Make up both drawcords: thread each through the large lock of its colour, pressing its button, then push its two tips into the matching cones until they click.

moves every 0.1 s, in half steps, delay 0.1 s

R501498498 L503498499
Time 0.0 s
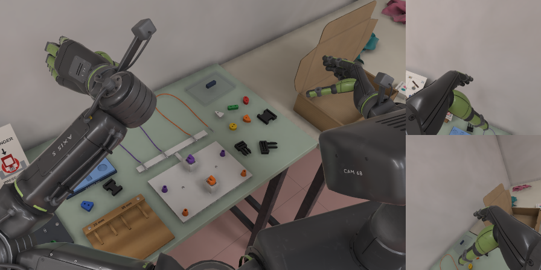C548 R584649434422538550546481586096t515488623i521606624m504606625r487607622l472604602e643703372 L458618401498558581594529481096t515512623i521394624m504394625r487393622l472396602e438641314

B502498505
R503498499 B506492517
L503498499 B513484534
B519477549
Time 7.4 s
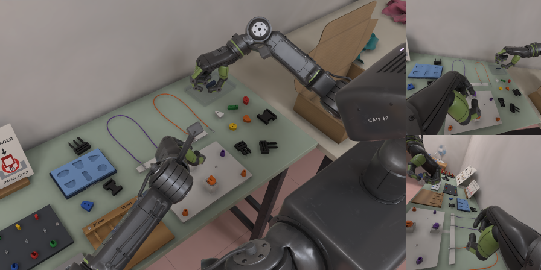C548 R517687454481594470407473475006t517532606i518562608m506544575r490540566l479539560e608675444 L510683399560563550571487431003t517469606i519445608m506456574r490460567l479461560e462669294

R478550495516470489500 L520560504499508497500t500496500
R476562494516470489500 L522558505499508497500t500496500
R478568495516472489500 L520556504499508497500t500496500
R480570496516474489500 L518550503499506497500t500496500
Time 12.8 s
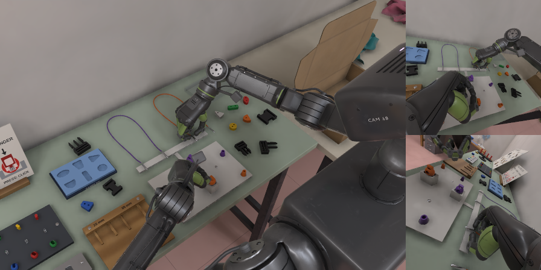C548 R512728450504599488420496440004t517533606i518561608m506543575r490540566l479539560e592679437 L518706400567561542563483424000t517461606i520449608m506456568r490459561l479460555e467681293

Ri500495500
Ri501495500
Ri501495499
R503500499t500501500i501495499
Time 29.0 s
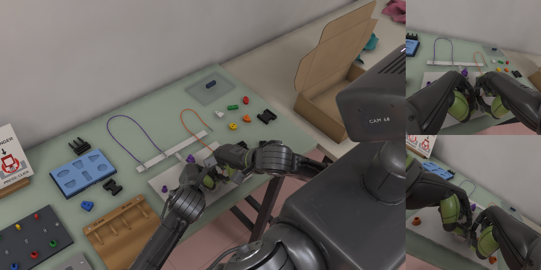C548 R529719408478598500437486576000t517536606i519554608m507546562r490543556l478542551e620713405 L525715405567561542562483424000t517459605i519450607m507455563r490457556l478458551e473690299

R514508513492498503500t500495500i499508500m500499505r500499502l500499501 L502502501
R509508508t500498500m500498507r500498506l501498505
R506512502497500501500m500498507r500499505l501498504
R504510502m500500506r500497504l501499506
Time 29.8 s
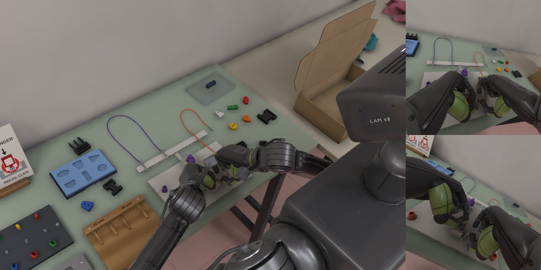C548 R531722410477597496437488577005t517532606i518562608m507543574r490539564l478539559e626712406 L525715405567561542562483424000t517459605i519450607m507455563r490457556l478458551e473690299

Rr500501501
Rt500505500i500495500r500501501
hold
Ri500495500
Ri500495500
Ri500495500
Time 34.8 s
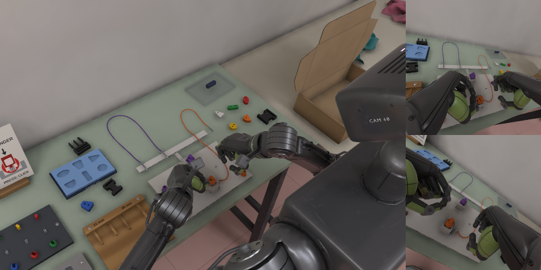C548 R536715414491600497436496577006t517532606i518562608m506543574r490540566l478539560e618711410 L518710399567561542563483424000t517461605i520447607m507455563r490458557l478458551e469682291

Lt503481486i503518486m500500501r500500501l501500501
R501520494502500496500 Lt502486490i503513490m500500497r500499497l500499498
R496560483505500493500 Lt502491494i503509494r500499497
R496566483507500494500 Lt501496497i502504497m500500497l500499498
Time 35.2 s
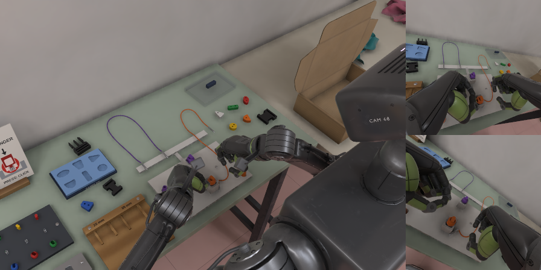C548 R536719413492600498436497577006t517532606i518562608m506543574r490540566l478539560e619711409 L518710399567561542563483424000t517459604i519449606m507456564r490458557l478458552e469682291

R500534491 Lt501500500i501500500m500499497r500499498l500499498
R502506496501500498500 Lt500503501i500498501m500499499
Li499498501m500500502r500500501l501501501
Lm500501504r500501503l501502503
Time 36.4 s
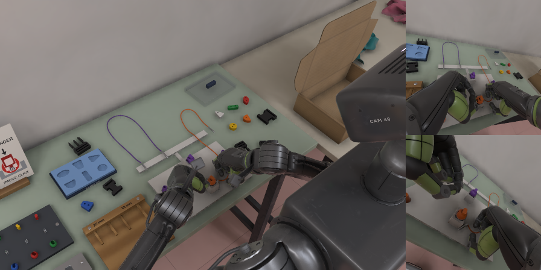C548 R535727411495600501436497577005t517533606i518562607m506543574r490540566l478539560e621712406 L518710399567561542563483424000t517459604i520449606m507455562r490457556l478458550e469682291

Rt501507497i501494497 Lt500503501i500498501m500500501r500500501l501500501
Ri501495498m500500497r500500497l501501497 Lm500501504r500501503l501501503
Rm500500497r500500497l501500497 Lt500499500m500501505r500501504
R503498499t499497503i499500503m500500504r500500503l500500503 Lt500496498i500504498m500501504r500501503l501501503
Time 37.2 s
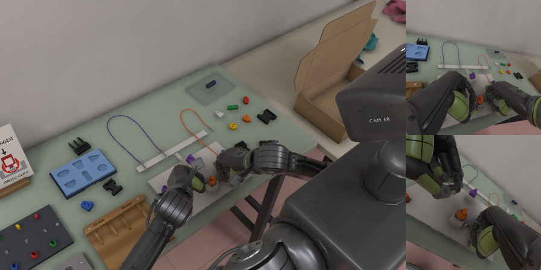C548 R536727411495600501436496577000t518539606i519554608m506543574r490540566l479539559e621712406 L518710399567561542563483424000t517459604i519449606m506456566r490458559l478460554e469682291

Rt499504501 Lt502492495i503508495m500500497l500499498
R500502500t499504500i500495499 Lt501497498i502503498m500500497r500499498l500499498
Rt500500499i500498499 Lt500502501i500499501r500499498l500499498
R502502501t501504497i501495497m500500498r500500499l500500499 Lm500499500r500499499l500499500
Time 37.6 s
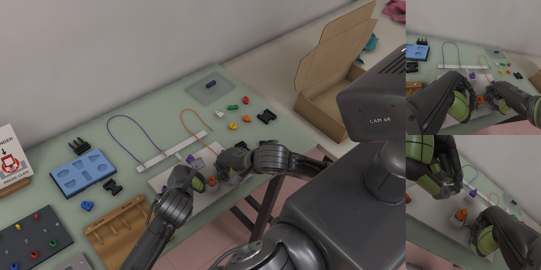C548 R535727411495600501436496577000t517541607i519552609m506543575r490540566l479539560e621712406 L518710399567561542563483424000t517460604i520449607m507456562r490457556l478458550e469682291

Rt501507496i502493496m500500497r500500497l500500497 Li500499500m500499503r500501502l501501502
Rt501509495i502492495m500500497l501500497 Lt501499499i501501499m500500505r500502504l501501503
Rm500500497r500500497 Lt502490493i503510493l501501503
R501500498m500500497r500500497l501501498 Lt503482487i503516487m500500501r500500501l500500501
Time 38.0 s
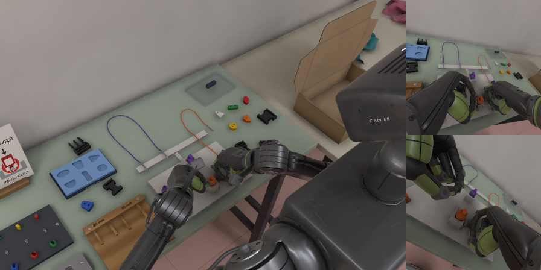C548 R536727411495600501436496577000t520541607i524551608m506543572r490540563l479539557e621712406 L518710399567561542563483424000t517460604i520448607m507456566r490458558l478459553e469682291

Ri495494496m500500497l501501498 Lt503482487i505516487m500499498r500499498l500499499
Rm500500497r500500497l500500498 Lt503486491i504512491m500500497l500499498
Ri498493495m500500497l500500498 Lt502491494i503508494m500500497r500499497l500499498
Ri502492495m500500497r500501497l500500498 Lt501496497i502504497m500500497l500499498
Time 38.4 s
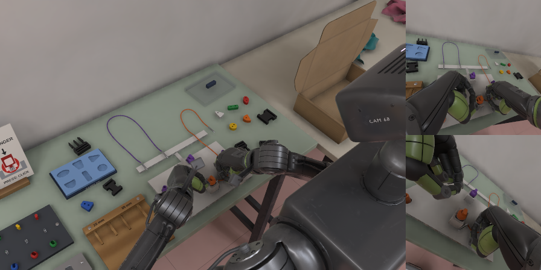C548 R535727411495600501436497577000t517541607i519552608m507543568r490540560l479540554e621712406 L518710399567561542563483424000t517459604i519449606m507456564r490458557l478458552e469682291

R502496501m500500497l500501498 Lt500501500i501500500m500499497r499499498l500499498
R503494499l500501498 Lt500503501i501497501m500499499
R503492503499496502500m500501498r499501499 Lm500500502r500500501l501501501
R505494509500488500500l500501499 Lt500498499i500502499m500501505r500501503l501502503
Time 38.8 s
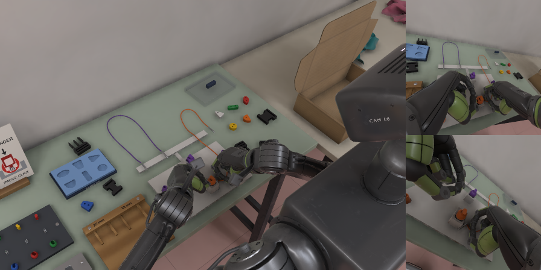C548 R536726411495600500436497576000t519541607i523552608m507543564r490541557l479541552e621712406 L518710399567561542563483424000t517461604i521447607m507455561r490457555l478457550e469682291

R508496512500480500500m500501499r500501499 Lt502488493i502512493r500501504l501502503
R511498516500474500500r500501499 Lt500501502i499499502m500501511r500503510l501503508
R514498519500472500500r500501499 Lt500502503r500502508
R513496521500470500500r500501499 Ll500501505
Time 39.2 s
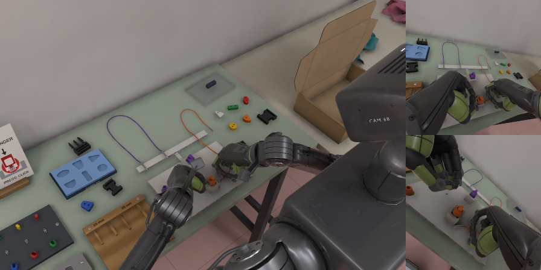C548 R537726414495600500424497565000t519541607i523552608m507545563r490542556l478542551e626710410 L518710399567561542563483424000t517461604i519448607m507457571r490460563l479461557e469682291

R511496520499470502500 Lt500499501
R510498517499474502500 Lt500498500i500501500
R508498512500480500500 Lt500499499i500501499
R505498509500486500500 Lt502491494i502510493m500500497r500500498l501499498
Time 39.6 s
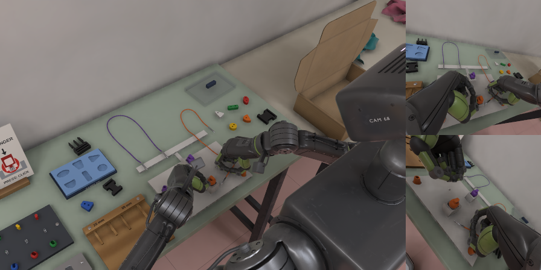C548 R539726419495600498412496548000t519541607i523552608m507545563r490543556l478542551e633705417 L518710399567561542563483424000t517460606i520447608m507457574r490460566l478461560e469682291

R504498506500490500500 Lt503483487i504517486r500500497
Lt503482487i504517487m500500497r500500497l501499497
Lt502486490i503513490m500500497r500500497
Lt501491494i502509494m500500497r500500497l500500498
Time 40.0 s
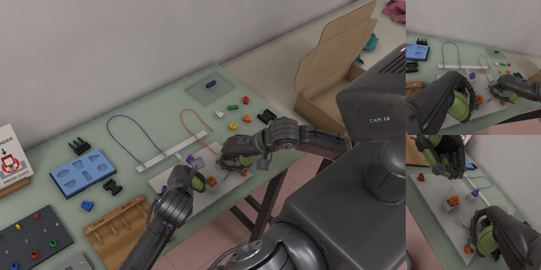C548 R540726420495600498410497543000t519541607i523552608m507545563r490543556l478542551e635703420 L518710399567561542563483424000t518459605i519449606m507456571r490460563l479460557e469682291

Lt501495497i501504498m500500497r500500497l500500498
Rt499507496i498494496m500500501r500500501 Lt500500499i500499500m500500497r500500497l500500498
Rt499500498i497499498m500499505r500500503l501498502 Lt500502500i500498501m500500497r500499497l500499498
Rt498493499i495508499m500501507r500498508l500499504 Lm500500497l500499498
Rt499491501i496510500m500499509r500498505l500498505 Lm500499499r500499499l500499499
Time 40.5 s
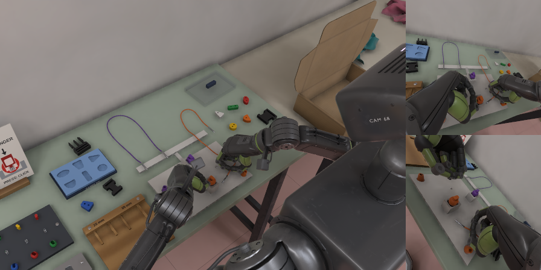C548 R540726420495600498410497543000t519540607i522552608m507544565r490542557l478541551e635703419 L518710399567561542563483424000t518460605i520448607m507456567r490459559l479460554e469682291

Rt500492501i498509501m500499507r500499503 Lt501492495i501508495m500500501r500499501l501500501
Rt500496500i499504500m500500502r500500502l500500502 Lt502483489i503515489
Rt500497500m500500501l501500502 Lt503480486i504518486m500500499r500499499l500500499
Rr500500502 Lt503484489i504515489m500500497r500499497
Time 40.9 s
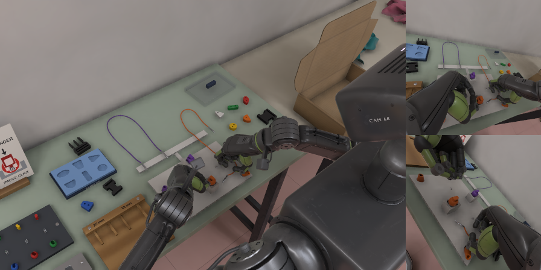C548 R539725420495600498410497543005t518533606i518562608m507544573r490541563l478540557e635703420 L518710399567561542563483424000t517459604i520449606m507456566r490458559l479459554e469682291

Rt500497501r500500502l500500502 Lt502489493i503510493l500499498
Rl500500502 Lt501494496i502505496m500500497r499499498l500499498
R503498497 Lt501499499i501501499m500499497r499499498l500499498
R503494497 Lt500503501i499497501r500499498l500499498
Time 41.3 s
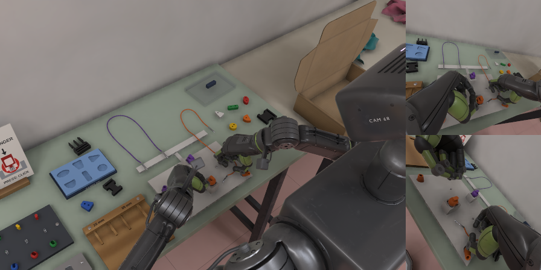C548 R539725420495600498410497543005t518532606i518562608m507543574r490541565l478539559e635703420 L518710399567561542563483424000t518459604i521449606m507456563r490457556l478458551e469682291

R500490496497504503500 Lm500499501r500500501l500500501
R496486489488512508500 Lm500500504r500501503l501501503
R495486487485512509500t500501500 Lt501492496i501508496m500501505r500502504l501502504
Lt502483489i503516489l501501502
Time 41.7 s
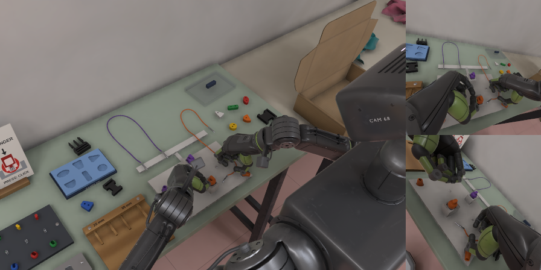C548 R539723418492599492412497548008t518530607i518562608m507543574r490541566l479539560e634704418 L518710399567561542563483424000t518461605i520447607m507455564r490457557l478458552e469682291

Lt503480486i503518486m499500500r500500499l501500500
Lt502485490i502513490m500500497r500499497l500499498
Lt502490493i502509493
R497504488500504500500 Lt502495496i502505496m500500497r500499498l500499498
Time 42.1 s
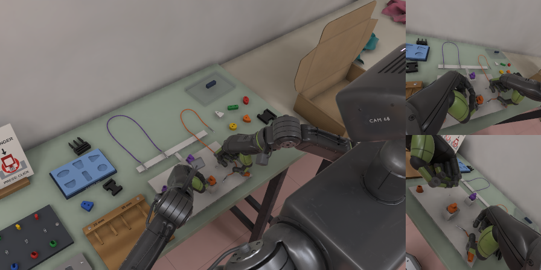C548 R538723417491599491413496549007t518531607i518562608m507543574r490541566l479539560e634704418 L518710399567561542563483424000t517459604i519449606m507456564r490458557l478459552e469682291

R490514467500512500500 Lt501500499i501501499m500499497r500499498l500499498
R489514465500512500500 Lt500504501i499497501r500499498
R495506482502506501500 Lm500500501r500500501l500501501
Lt500502501i499498501m500501504r500501503l501501503
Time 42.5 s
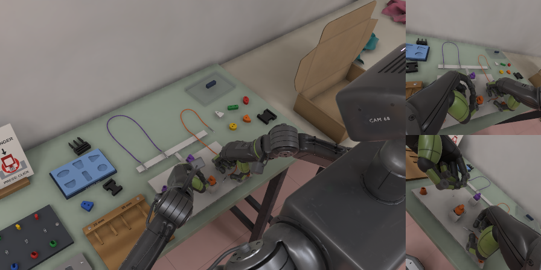C548 R536725412490599491416496555007t518531607i518562608m507543574r490541566l479539560e631708413 L518710399567561542563483424000t517461604i520447606m507455561r490457555l478457550e469682291

Lt501492496i501507496m500501506r500501504l501502504
Lt503483490i503515490m500500504l501501502
R502500501 Lt503480487i503518487m500499500r499500500l501500500
R500502500 Lt502485491i502513491m500500497r499499497l500499498
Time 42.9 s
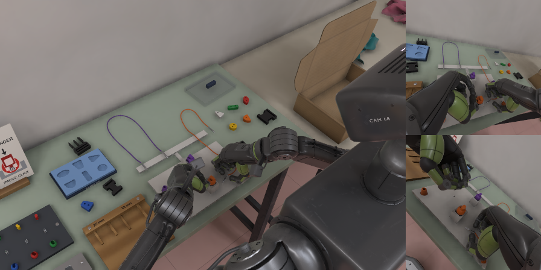C548 R536725412490599492416496555007t518531607i518562608m507543574r490541566l479539560e632708413 L518710399567561542563483424000t517459603i520449605m507456566r490458559l479459553e469682291

R499504502 Lt503490494i503509494m500500497
R499504502 Lt502495496i502505496m500500497l500499498
R501504503 Lt501500499i501501499m500499497r500499498l500499498
R501504503 Lt501503501i500497501r500499498
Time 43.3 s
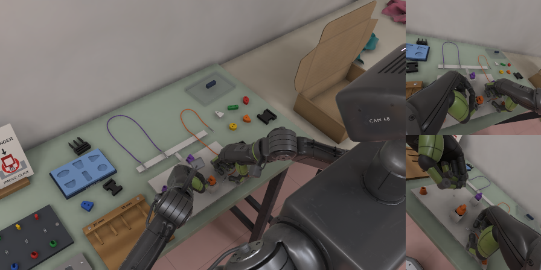C548 R536726412490599492416496555007t518531607i518562608m507543574r490541566l479539560e632708413 L518710399567561542563483424000t517459604i520449606m507456563r489457556l478458551e469682291

R499504502 Lt500503501i498497502m500500501r500500501l500500501
R499506502 Li499498501m500501504r500501503l501501503
R503498499 Lt501492496i501507496m500501505r500502504l501502503
Rt500501501 Lt502483490i503515489
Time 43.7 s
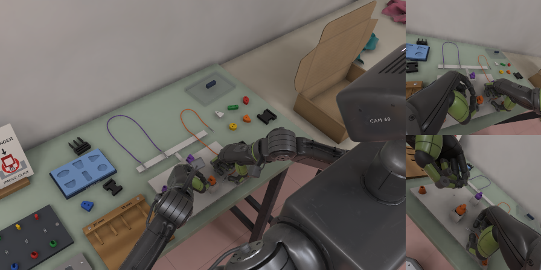C548 R536727413490599492416496555007t518531606i518562608m507543574r490541566l479539560e632708413 L518710399567561542563483424000t517462604i520446607m507455563r490457556l478458551e469682291

Lt503481487i503518486m500499500r500500499
Li503516487m500499498r500499498l500499499
Ll500499498
Lt504483487m500500498
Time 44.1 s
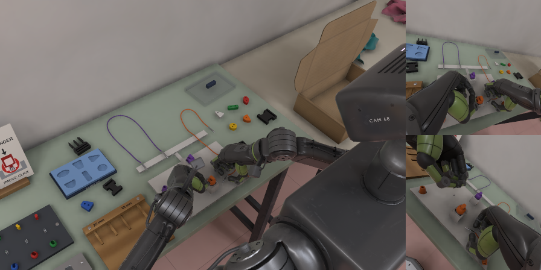C548 R536727413490599492416496555006t518532607i518562608m507543574r490541566l479539560e632708413 L518710399567561542563483424000t516458603i519449606m507455564r490458557l478459552e469682291

Rt500504500i501495500 Lt504487490i504512490m500500497r500499498l500499498
Lt503491494i503509494r500499498l500499498
Ri501495500 Lt502496497i502504497m500499497r500499498l500499498
Rt500502500i500495500 Lt501501500i501500500r500499498l500499498
Ri500495500 Lt500504501i500496502l500499499
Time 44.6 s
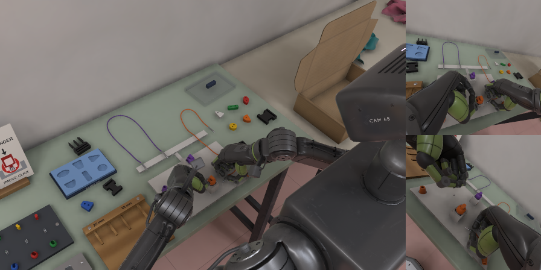C548 R536727413490599492416496555000t518536607i519557608m507543574r490541566l479539560e632708413 L518710399567561542563483424000t517459603i520449606m507455561r490457555l478458550e469682291

Rt500497500i501495500 Lt500504501m500501503r500501502l501501502
Rt500503498i501496498m500500499l500500499 Lt501500500i500500499m500502505r500502504l501502504
Rt501512493i502489493m500500497r500500498l500500498 Lt502489494i502511493m500501506r500502505l501502504
R500500500t503521487i504483487r500500497l501500497 Lt503481488i504518487m500500503r500500502
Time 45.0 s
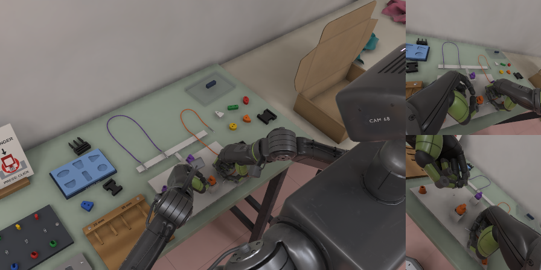C548 R536727413490599492416496555000t518536606i520552608m507543574r490541566l479539559e632708413 L518710399567561542563483424000t517462604i520446607m507455563r490458556l478458551e469682291

R500502500t503522485i504481484m500500497 Lm500499499r500499499l500499499
Rt503523484i504480483m500500497r500500497l501501498 Lt502486492i503512492m500500497r500499497l500499498
Rm500500497r500500497l500500498 Lt502490495i503508495m500500497
Rt503522485i505479483m500500497l500500498 Lt501495497i502505497m500500497r499499498l500499498
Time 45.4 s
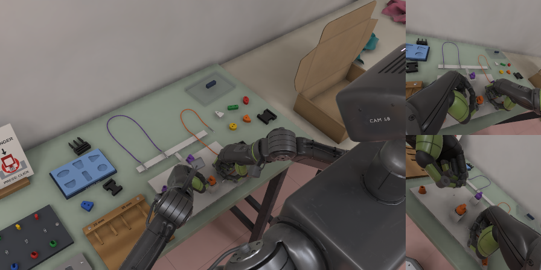C548 R536727413490599492416496555000t518538606i519552608m507544569r490541562l479540556e632708413 L518710399567561542563483424000t517460604i519448606m507455563r490457556l478458551e469682291

Rm500500497r500500497l500500498 Lt501500500i501500500m500499497r499499498l500499498
R503502499 Lt500502501i500499501m500499499l500500499
Rm500500497r500501497l500501498 Lm500500503r500501502l501501502
Lt500498499i500502499m500501505r500502504l501502504
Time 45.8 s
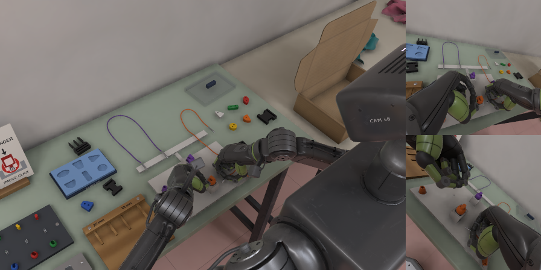C548 R536727413490599492416496555000t518538606i519552608m507544566r491540559l479540554e632708413 L518710399567561542563483424000t518460604i520448607m507454561r489456554l477457549e469682291

Lt502488493i503511493m500501505r500501504
Rm500501498r499501499l500501499 Lt503481487i504517487m500501502r500500501
R502496501 Lt503484489i504514489m500500497r500499498l500499498
R503492499 Lt502489493i503509493m500500497
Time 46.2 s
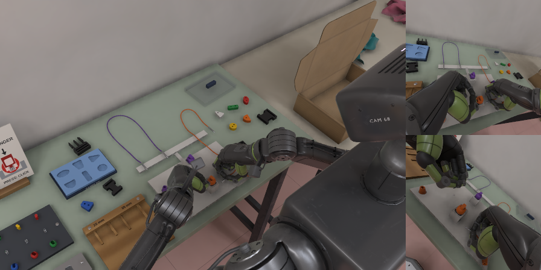C548 R536727413490599492416496555000t518538606i519552608m507544564r490542557l478541552e632708413 L518710399567561542563483424000t518459604i519449606m507456566r490458559l478459553e469682291

R501484498r500501499 Lt501494496i502505496m500500497r500499498
R501476498 Lt500499499i501501499m500499497r500499498l500499498
R501472498499504502500 Lt499503501i499497501r500499498
R498472495500512504500 Li497497502m500500501r500500501l501500501
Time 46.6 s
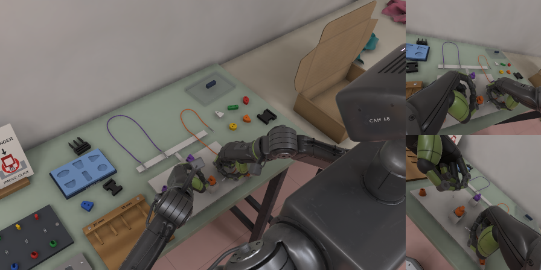C548 R536724413490599492417496555000t518537606i519552608m507545562r490543556l478542551e631708414 L518710399567561542563483424000t518459604i523449606m507455562r490457556l478458550e469682291

R494476493503520508500 Lt500502501m500501504r500501503l501501503
R492484492505524509500 Lt501493496i501507496m499501506r500502504l501502504
R492494492505526509500 Lt503484490i503515489l501501502
R492496492505524509500 Lt504480487i504518486m500500501r500500499l501500500
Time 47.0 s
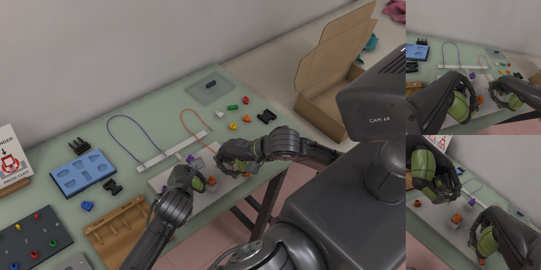C548 R534719412483599496427490567000t518537606i519552608m507545562r490543556l478542551e626711408 L518710399567561542563483424000t517459603i521449606m506456566r490458559l478459553e469682291

R494496493503520508500 Lt503485490i503514490m500500497r500499497l500499498
R497498497502514505500 Lt503489493i503510493
R499498497503508503500 Lt502494496i502506496m500500497r500499498l500499498
Lt501499499i501501499m500499497r500499498l500499498
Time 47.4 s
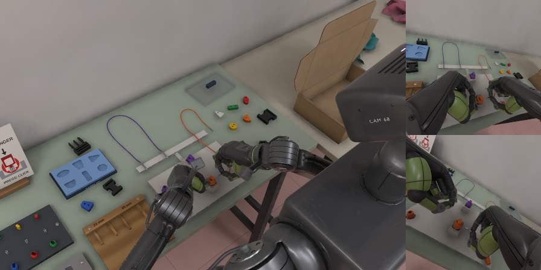C548 R533719411479598501436485576000t518537606i519552608m507545562r490543556l478542551e624713404 L518710399567561542563483424000t517459604i519449606m506456564r490457557l478459552e469682291

Lt500503501i499497501r500499498
R502500501 Lm500499501r499500500l500500501
Li499498501m500500504r500501503l501501503
R500500500500496500500 L513504510t502492496i502507496m500501505r500502504l501502504
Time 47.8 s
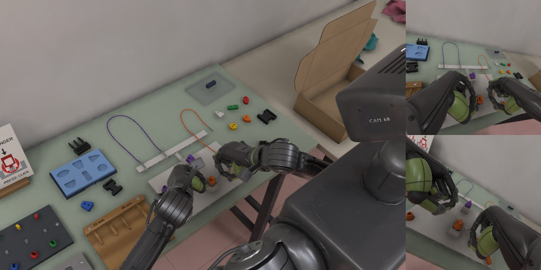C548 R532719411478598502437484576000t518537606i519552608m507545562r490543556l478542551e624713404 L518710399567561542563483424000t517461604i520447607m506455562r490457555l478458550e469682291

R496502498500484500500 L538518532t503483490i504515489m500501503l501501502
R494502499500480500500 L549522539t504481487i503518486m500500499r500499500
L532514522t503485490i502513490m500500497r500499497l500499498
R502498501499496502500 L508502506t503490493i503510493
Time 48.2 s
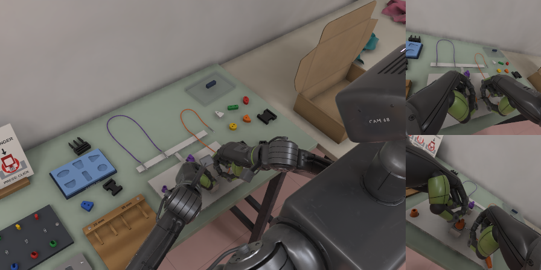C548 R531720410478598500431484570000t518537606i519552608m507545562r490543556l478542551e625712406 L524713404568561542562483424000t516458603i520449606m506456566r490458559l478459553e473689298

R502498496 Lt502495496i502506496m500500497r500499498l500499498
R502498496500500500500 Lt501499499i501501499r500499498l500499498
Lt500504501i499497501m500499498r500499498
Li497497502m500499501r499500500l501500500
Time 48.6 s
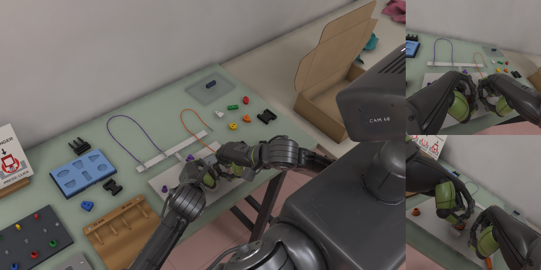C548 R531720410478597499430485569000t518537606i519552608m507545562r490543556l478542551e626712406 L525714405567561542562483424000t517459604i523449605m506456562r490457556l478458550e473690299

R500498500 Lm500500504r500501503l501501503
L503500499t501493497i501507497m500501505r500502504l501502504
L501502498t503484490i503515489r500501503
L501504498t504480487i504518486m500500501r499500500l501500500
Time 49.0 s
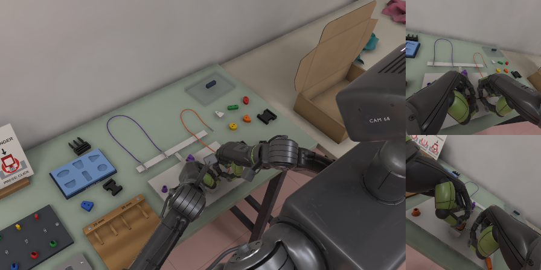C548 R531720410478597499430485569000t518537606i519552608m507545562r490543556l478542551e626712406 L525714405567561542562483424000t517461604i521448607m506455565r490458558l478459552e474690299

L501504498t503485490i502513490m500500497r500499497l500499498
L502504501t503489493i503509493
L502504501t502494496i502505496m500500497l500499498
L501498498t501499499i501501499m500499497r500499498l500499498
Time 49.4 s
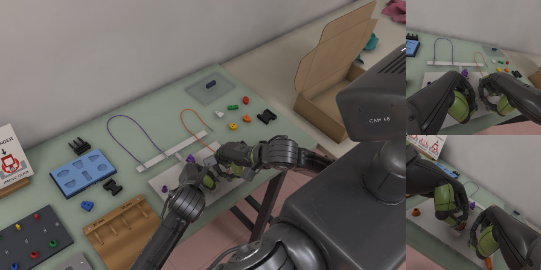C548 R531720410478597499430485569000t518537606i519552608m507545562r490543556l478542551e626712406 L525715405567561542562483424000t516459604i520449606m506456563r490457556l478458551e474691298

Lt500503501i499497501r500499498
Rt502522484i505479481l500500499 Lm500500501r499500500l500500501
L502498501i499498501m500501504r500501503l501501503
Li500500501m500501505r500501504l501502503
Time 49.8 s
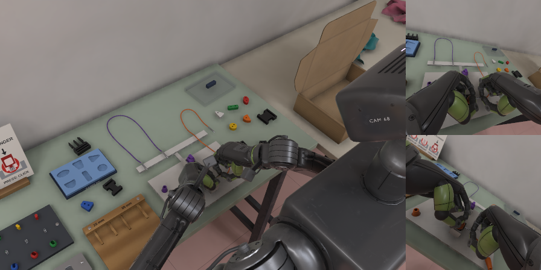C548 R531720410478597499430485569000t518538606i519552608m507545562r490543556l478542551e626712406 L525715405567561542562483424000t517461604i520447606m506455561r490457555l478458550e474690298

Lt501499500i500501500r500501503l501501503
Lt501495499i500505498m500500503r500501503l501501502
Lt502487494i502512493r500500501
L503500499t503481488i504517487m500500499r500500499l500500499
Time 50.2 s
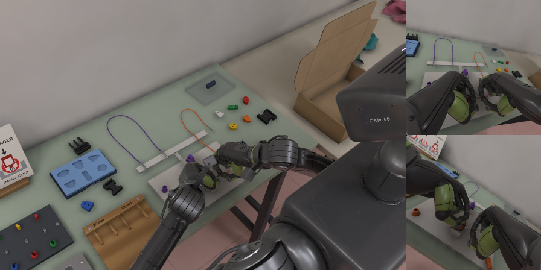C548 R531720410478597499430485569000t518538606i519552608m507545562r490543556l478542551e626712406 L525715405567561542562483424000t517460604i520448607m506456567r490458559l479459554e474690298

Lt504480487i505518486m500500497r500499498
Lr500499497l500499498
Lt503484489i504516488m500499497l500499498
Lt503484490i504516489r500499498
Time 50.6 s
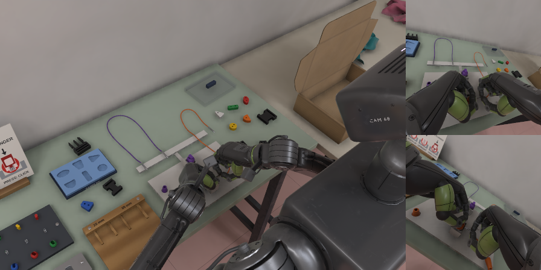C548 R531720410478597499430485569000t518538606i519552608m507545562r490543556l478542551e626712406 L525715405567561542562483424000t517458604i519449607m506456564r490457557l478459552e474691298

Lt504481487i505518486
Lt504480486i505519485
hold
hold
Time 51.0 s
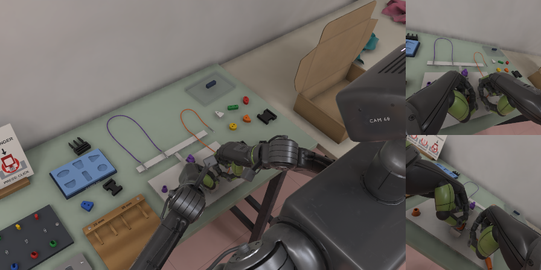C548 R531720410478597499430485569000t518538606i519552608m507545562r490543556l478542551e626712406 L525715405567561542562483424000t517458605i519449607m506455563r490457556l478459551e474691298

Li505520485
hold
L502502501t504479485
L502504501i505520484
L503504499
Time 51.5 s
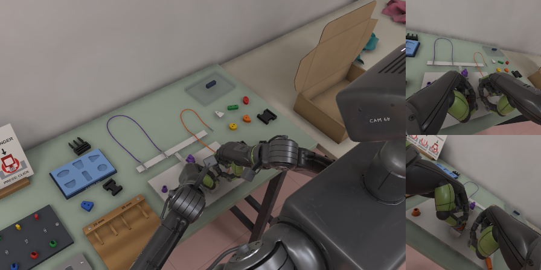C548 R531720410478597499430485569000t518538606i519552608m507545562r490543556l478542551e626712406 L525715405567561542562483424000t517458605i519449607m506455563r490457556l478459551e474691298

hold
hold
Rt502521486i505480482 Lt504479485i505519484
R501498498t501517490i504483486m500501500 Lt503483489i504516488l500499499
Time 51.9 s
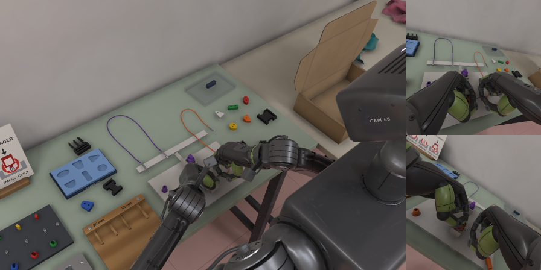C548 R531720410478597499430485569000t518538606i519552608m507545562r490543556l478542551e626712406 L525715405567561542562483424000t517458605i519449607m506455563r490457556l478459551e474691298

R497498497t500513493i503486489 Lt503487493i503513492
R497498497t500510495i503489491 Lt502490494i502510493
R497498497t499508496i502490493 Lt502492496i502509495
Rt499507496i502491493 Lt501493496i501507495
